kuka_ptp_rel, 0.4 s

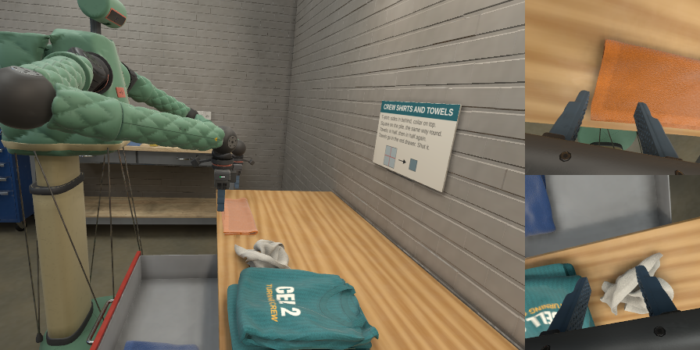R joints 45 81 -62 121 76 -79 40, 570 -487 1037, -1 0 -100, 0 100 0, 55. L joints 56 51 -83 107 68 -71 56, 674 216 894, 0 -14 -99, -1 -99 14, 55. Torso joints 873. Base. Camera 542 -1461 1387, 16 96 -24, 99 -14 7

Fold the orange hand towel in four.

R: PTP_REL {A1 0.04, A2 0.03, A3 0.03, A4 0.03, A5 0.05, A6 -0.05, A7 -0.01}
L: PTP_REL {A1 -2.24, A2 -0.76, A3 -1.45, A4 -2.88, A5 -1.89, A6 3.33, A7 -1.15}
